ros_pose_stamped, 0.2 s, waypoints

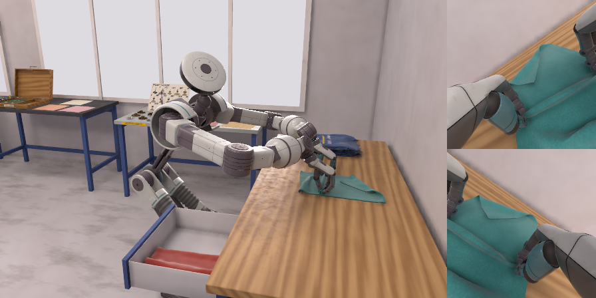R 805 25 823, 1 0 -100, 99 11 1, 0, tips 22 44 153, 30 64 155, 6 63 154. L 779 251 823, 1 0 -100, -99 -11 -1, 0, tips 20 -44 153, 27 -65 154, 5 -62 153. Base. Camera 1033 -1717 1587, -38 87 -31, 91 40 0
right_pose: {position: {x: 0.8055, y: 0.0253, z: 0.8228}, orientation: {x: 0.667, y: 0.745, z: 0.003, w: 0.003}}
right_gripper: {position: 0.0000}
right_thumb: {thumb_x: 0.0215, thumb_y: 0.0445, thumb_z: 0.1534}
right_index: {index_x: 0.0297, index_y: 0.0637, index_z: 0.1548}
right_middle: {middle_x: 0.0055, middle_y: 0.0628, middle_z: 0.1541}
left_pose: {position: {x: 0.7794, y: 0.2512, z: 0.8229}, orientation: {x: -0.744, y: 0.668, z: -0.005, w: 0.002}}
left_gripper: {position: 0.0000}
left_thumb: {thumb_x: 0.0201, thumb_y: -0.0441, thumb_z: 0.1531}
left_index: {index_x: 0.0272, index_y: -0.0653, index_z: 0.1540}
left_middle: {middle_x: 0.0051, middle_y: -0.0616, middle_z: 0.1526}
base: {forward: 0.0000, left: 0.0000, turn_left: 0.000}

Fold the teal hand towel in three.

right_pose: {position: {x: 0.8055, y: 0.0253, z: 0.8186}, orientation: {x: 0.667, y: 0.745, z: 0.001, w: 0.002}}
right_thumb: {thumb_x: 0.0255, thumb_y: 0.0808, thumb_z: 0.1373}
right_index: {index_x: 0.0284, index_y: 0.0402, index_z: 0.1436}
right_middle: {middle_x: 0.0066, middle_y: 0.0519, middle_z: 0.1480}
left_pose: {position: {x: 0.7807, y: 0.2528, z: 0.8179}, orientation: {x: -0.745, y: 0.667, z: -0.003, w: 0.002}}
left_thumb: {thumb_x: 0.0260, thumb_y: -0.0798, thumb_z: 0.1381}
left_index: {index_x: 0.0287, index_y: -0.0426, index_z: 0.1439}
left_middle: {middle_x: 0.0071, middle_y: -0.0526, middle_z: 0.1486}
base: {forward: 0.0000, left: 0.0001, turn_left: 0.000}
